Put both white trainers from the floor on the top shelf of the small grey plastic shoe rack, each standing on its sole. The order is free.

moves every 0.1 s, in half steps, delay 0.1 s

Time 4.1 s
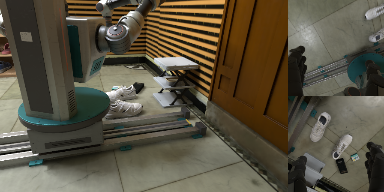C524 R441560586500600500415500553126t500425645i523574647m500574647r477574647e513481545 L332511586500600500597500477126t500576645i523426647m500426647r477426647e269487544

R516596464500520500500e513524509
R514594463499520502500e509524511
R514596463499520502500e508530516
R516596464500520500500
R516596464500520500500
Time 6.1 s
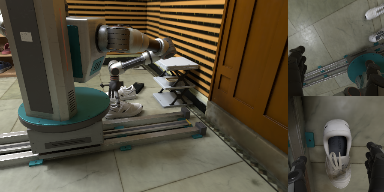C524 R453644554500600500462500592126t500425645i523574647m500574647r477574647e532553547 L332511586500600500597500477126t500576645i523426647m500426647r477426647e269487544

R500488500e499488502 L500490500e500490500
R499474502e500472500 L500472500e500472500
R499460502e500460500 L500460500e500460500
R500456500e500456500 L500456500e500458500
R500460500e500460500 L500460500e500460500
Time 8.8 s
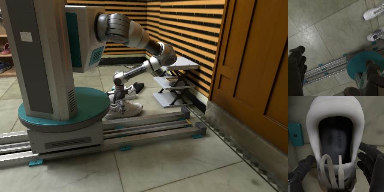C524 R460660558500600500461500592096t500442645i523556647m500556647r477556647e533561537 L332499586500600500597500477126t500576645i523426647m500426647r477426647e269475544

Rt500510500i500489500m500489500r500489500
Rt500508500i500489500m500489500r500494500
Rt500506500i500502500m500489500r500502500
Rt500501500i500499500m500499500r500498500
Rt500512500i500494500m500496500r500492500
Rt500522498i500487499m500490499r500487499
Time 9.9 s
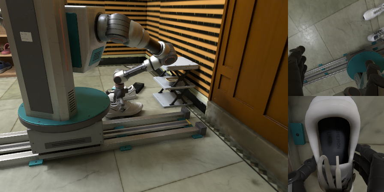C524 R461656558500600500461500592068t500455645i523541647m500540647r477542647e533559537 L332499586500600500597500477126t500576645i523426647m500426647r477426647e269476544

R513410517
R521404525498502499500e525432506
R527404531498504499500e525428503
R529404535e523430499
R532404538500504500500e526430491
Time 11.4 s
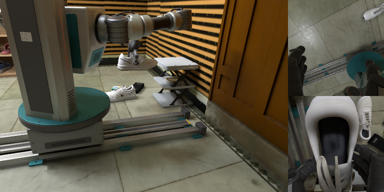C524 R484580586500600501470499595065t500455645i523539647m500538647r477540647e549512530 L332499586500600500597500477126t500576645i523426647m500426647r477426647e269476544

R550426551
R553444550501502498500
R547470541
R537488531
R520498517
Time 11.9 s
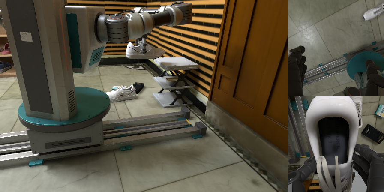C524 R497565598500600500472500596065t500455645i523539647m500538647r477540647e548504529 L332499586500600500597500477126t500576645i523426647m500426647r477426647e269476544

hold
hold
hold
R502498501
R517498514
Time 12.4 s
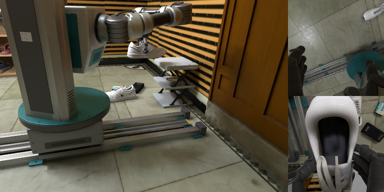C524 R499565599500600500472500596065t500455645i523539647m500538647r477540647e548505529 L332499586500600500597500477126t500576645i523426647m500426647r477426647e269476544

R535500530
R553502546
R567502558e490502517
R573504563e486502522
R576502565e482506529
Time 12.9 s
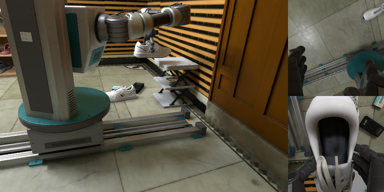C524 R512566611500600500472500596065t500455645i523539647m500538647r477540647e547506531 L332499586500600500597500477126t500576645i523426647m500426647r477426647e269476544

R576502565e478506531
R576502565
R576502565
R574504565
R570508563501500498500
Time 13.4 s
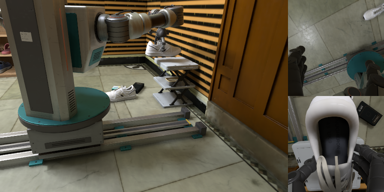C524 R533567628500600500472500596065t500455645i523539647m500538647r477540647e540508541 L332499586500600500597500477126t500576645i523426647m500426647r477426647e269475544

R564514556
R546528538
R526538521
R512534511
R504522505
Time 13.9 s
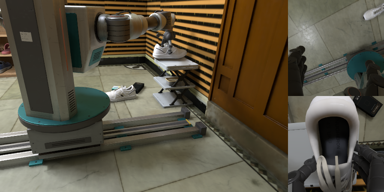C524 R546575639500600500472500596065t500455645i523539647m500538647r477540647e525515555 L332499586500600500597500477126t500576645i523426647m500426647r477426647e269475544

R500508503
R499502502
hold
hold
R500500500t500519498i500490499m500491499r500491499
Rt500506500i500497500m500497500r500497500
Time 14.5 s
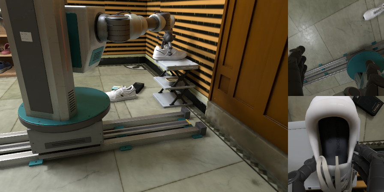C524 R546577639500600500472500596067t500454645i523540647m500539647r477541647e525517556 L332499586500600500597500477126t500576645i523426647m500426647r477426647e269476544

Rt500499500i500501500m500501500r500501500
Rt500499500i500501500m500501500r500501500
Rt500499500i500502500m500502500r500502500
Rt500499500i500502500m500502500r500502500
Rt500496500i500507500m500507500r500506500
Rt500494500i500509500m500510500r500508500
Rt500494500i500506500m500507500r500506500
Rt500498500r500502500
Rt500502500
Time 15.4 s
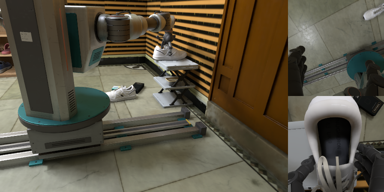C524 R546577639500600500472500596085t500447645i523549647m500549647r477550647e525517556 L332499586500600500597500477126t500576645i523426647m500426647r477426647e269476544

hold
hold
hold
R500474500t500494500i500506500m500506500r500506500
R500444500t500489500i500512500m500512500r500511500e494468505
R500420500t500486500i500516500m500516500r500514500e487458508
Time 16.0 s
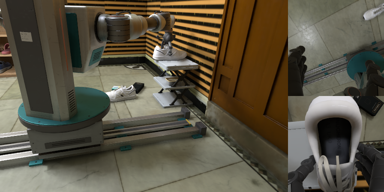C524 R546575639500600500472500596086t500448645i523551647m500551647r477551647e524516556 L332499586500600500597500477126t500576645i523426647m500426647r477426647e269476544

R498408499499500502500t500482499i500517499m500517499r500513500e476454510
R491404499t500488501i500510500m500510500r500513500
R476408495i500507500m500507500r500510500
R444434489t500497501i500504500m500504500
R417464482t500496499m500502500
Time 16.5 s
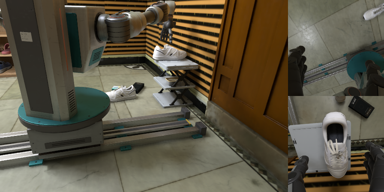C524 R543550639500600500472500596126t500428646i523572647m500572647r477573647e520503557 L332499586500600500597500477126t500576645i523426647m500426647r477426647e269475544

R402498479e540482465
R398520478e530492472
R399540479e519506487
R403554484e510516497
R410564485e504520501
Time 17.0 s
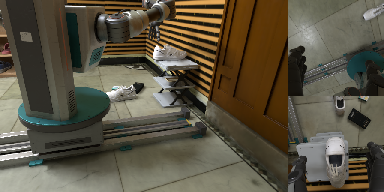C524 R518550634501600500472500596126t500425645i523574647m500574647r477574647e530500549 L332499586500600500597500477126t500576645i523426647m500426647r477426647e269475544

R416572486
R422576488500498503500
R424580490
R428582490
R431586490e483536520
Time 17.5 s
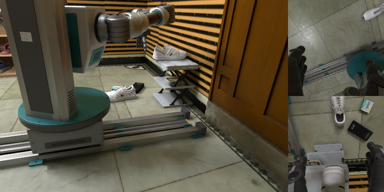C524 R495570630500600500471500596126t500424645i523574647m500574647r477574647e529507551 L332499586500600500597500477126t500576645i523426647m500426647r477426647e269476544

R433586491e478532521
R433584491
R433584491
R433584491
R433586491
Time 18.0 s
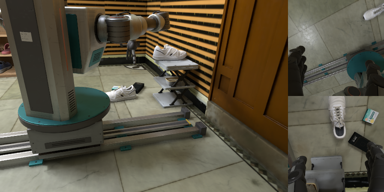C524 R476593628500600500471500596126t500424645i523574647m500574647r477574647e522518558 L332499586500600500597500477126t500576645i523426647m500426647r477426647e269476544

R433586491e457544526
R433584491500498500500
R433584491
R434584492
R439576493
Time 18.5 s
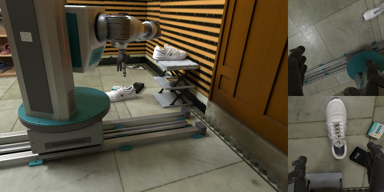C524 R457617625500600499470501596126t500424645i523574647m500574647r477574647e510531564 L332499586500600500597500477126t500576645i523426647m500426647r477426647e269475544

R451560492
R466542495e471522506
R481520499
R496506499
hold
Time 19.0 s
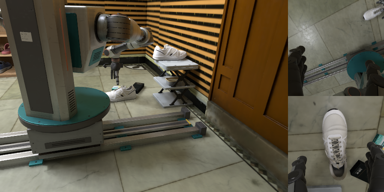C524 R446631624500600499470500596126t500424645i523574647m500574647r477574647e500540566 L332499586500600500597500477126t500576645i523426647m500426647r477426647e269476544

hold
R519518504t500503500i500497500m500497500r500497500
R540540509t500508500i500491500m500492500r500491500
R551564512t500511500i500488500m500489500r500489500
R551580512t500510499i500489499m500489499r500490499
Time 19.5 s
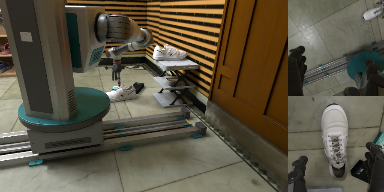C524 R450636625500600499470500595124t500428645i523570647m500570647r477570647e501543565 L332499586500600500597500477126t500576645i523426647m500426647r477426647e269476544

R536588508503500500500t500509499i500496499m500496499r500496499e481548492
R518584506i500496500m500496500r500497500
R506564502t500498500r500499500
R503546500t500505502i500492501m500492501r500493501
R499522502t500501500i500499500m500499500r500498500
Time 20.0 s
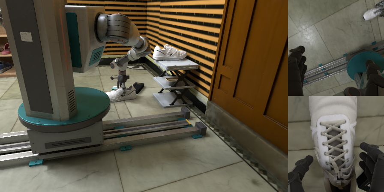C524 R458657627500600500470500595103t500439645i523559647m500559647r477560647e496556563 L332499586500600500597500477126t500576645i523426647m500426647r477426647e269475544

Rt500505500i500498500m500498500r500498500
R500500500t500513500i500495500m500495500r500495500
Rt500500499i500501500m500501500r500501500
Rt500498500i500499500m500499500r500500499
Rt500501499i500494499m500495499r500495499
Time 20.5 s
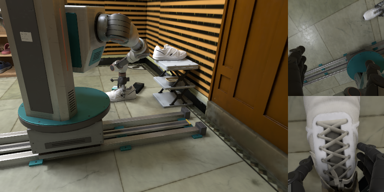C524 R458660627500600500470499595090t500447646i523553647m500554647r477555647e494558562 L332499586500600500597500477126t500576645i523426647m500426647r477426647e269475544

Rt500509500i500489500m500490500r500489500
Rt500511499i500488500m500489500r500488500
Rt500509500i500499500m500488500r500488500
Rt500499500m500488500r500488500
Rt500501500i500496500m500498500r500497500
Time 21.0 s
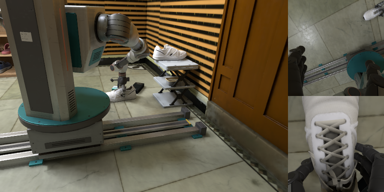C524 R458660627500600501470499595076t500451645i523547647m500544647r477545647e495558562 L332499586500600500597500477126t500576645i523426647m500426647r477426647e269475544

Rt500514499i500489499m500493499r500492499
Rt500527497i500483499m500487498r500487498
Rt500529496i500484498m500485498r500485498
R500496500t500529496i500484498m500485498r500485498
R500474500i500484498m500485498r500485498
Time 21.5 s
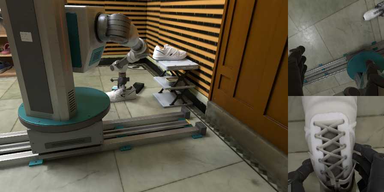C524 R458660627500600500470500595071t500452645i523542646m500541646r477541646e494558562 L332499586500600500597500477126t500576645i523426647m500426647r477426647e269475544

R503446500i500484498m500485498r500484498
R510422497498500499500t500527496i500484498m500485498e543446506
R514408495e548436505
R520400490e556434498
R525400486e557434492
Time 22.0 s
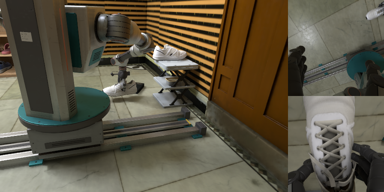C524 R460645626500600500470500595067t500454645i523540646m500538646r477539646e504547563 L332499586500600500597500477126t500576645i523426647m500426647r477426647e269476544

R529398484e554438490
R531398485e553436484
R532398483t500527495i500484498m500485498r500485498e551436480
R533398482e544438480
R532396483497502500500e542440476
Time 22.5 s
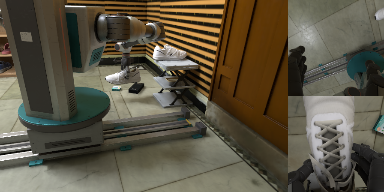C524 R468618622500600501470500595066t500454645i523539646m500538646r477539646e519530559 L332499586500600500597500477126t500576645i523426647m500426647r477426647e269476544

R533396485e538442475 Le501502498
R532400483e534446473
R532396483500500500500e534444470
R532396483e529444469
R532396483e527446470
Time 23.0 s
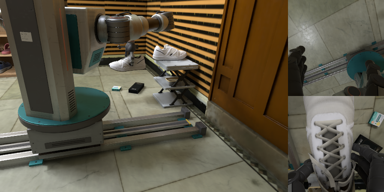C524 R476590617500600500471500596066t500455645i523539646m500538647r477539646e530514552 L332499586500600500597500477126t500576645i523426647m500426647r477426647e269476544

R533400482e525454469
R532396483e519450470
R532396483e517454470
R534398483e514454471
R541400485e515460469
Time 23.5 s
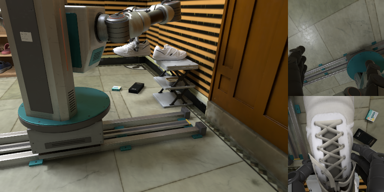C524 R485562612500600500471500596066t500455645i523539646m500538647r477539646e536501543 L332499586500600500597500477126t500576645i523426647m500426647r477426647e269475544

R545404486500502500500e513462468
R557416486e515470469
R564432490e515480472
R560460496e514490478
R547486499e511498485
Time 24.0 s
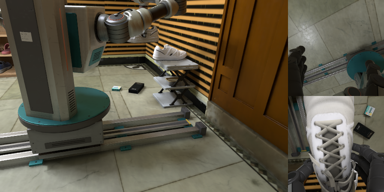C524 R499539608500600500472500596066t500455645i523539646m500538647r477539646e541492534 L332499586500600500597500477126t500576645i523426647m500426647r477426647e269475544

R527498500498500499500
hold
hold
hold
R524500500
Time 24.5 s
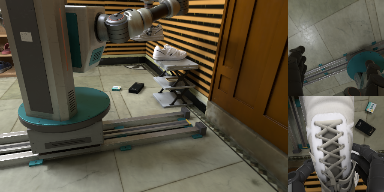C524 R506537608500600500472500596066t500455645i523539646m500538647r477539646e543492531 L332499586500600500597500477126t500576645i523426647m500426647r477426647e269475544

R552500503
R576502503
R594502503
R603502505e516510477
R603502505e512506479
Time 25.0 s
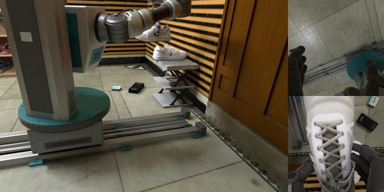C524 R522538608500600500472500596066t500455645i523539646m500538647r477539646e546495528 L332499586500600500597500477126t500576645i523426647m500426647r477426647e269475544

R604500503e509508487
R604502503e506510495
R604502503e503508500
R603504505e498508506
R593516505e496512512
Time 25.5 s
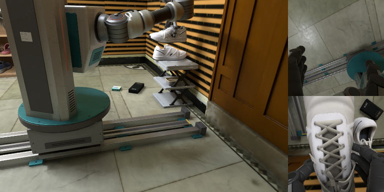C524 R550539609500600500472500596066t500455645i523539646m500538647r477539646e549497525 L332499586500600500597500477126t500576645i523426647m500426647r477426647e269475544

R579532507e495516514
R553546506e499520512
R528556505501500498500e504522505
R511558505
R502554504
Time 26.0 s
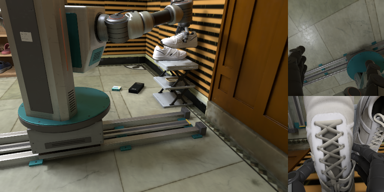C524 R569549611500600500472500596066t500455645i523539646m500538647r477539646e548502528 L332499586500600500597500477126t500576645i523426647m500426647r477426647e269475544

R498554503
R498552503
R499552504
R499552502
R499552502
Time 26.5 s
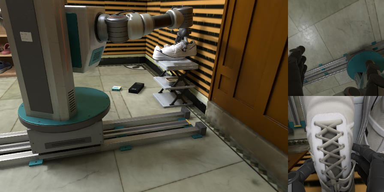C524 R569565612500600500472500596066t500455645i523539646m500538647r477539646e550509528 L332499586500600500597500477126t500576645i523426647m500426647r477426647e269475544

R498548503
R499536502e500510507
R500522500e500502500
R500510500
hold
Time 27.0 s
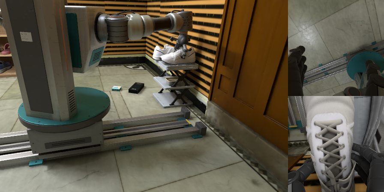C524 R569576612500600500472500596066t500455645i523539646m500538647r477539646e550514528 L332499586500600500597500477126t500576645i523426647m500426647r477426647e269475544

hold
R500502500t500527496i500485498m500486498
Rt500514502i500496502m500497502r500496502
R500500500t500489505i500514504m500515504r500515504
R500500500t500473501i500531501m500532501r500532501
Rt500472498i500529498m500529498r500529498
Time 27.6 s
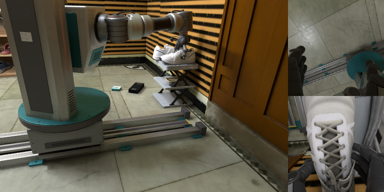C524 R569577612500600501472500596071t500453647i523543649m500542649r477542649e550514528 L332499586500600500597500477126t500576645i523426647m500426647r477426647e269475544

R500494500t500479496i500518497m500519497r500519497
R500474500t500490497i500509497m500509497r500509497
R500452500t500495499i500504499
R500430500t500497499r500502499
R500416500i500501500
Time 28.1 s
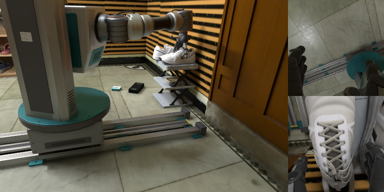C524 R569572612500600500472500596126t500425645i523573647m500573647r477573647e550512528 L332499586500600500597500477126t500576645i523426647m500426647r477426647e269475544

R496410499499500502500
R488410499e487454508
R468418497
R445428495
R427446492
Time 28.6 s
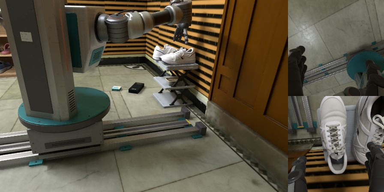C524 R565548612500600500472500596126t500424645i523574647m500574646r477574646e548502529 L332499586500600500597500477126t500576645i523426647m500426647r477426647e269475544

R413460491
R407466489
R405466488e496478495
R409468489e493476500
R415472491e490478503
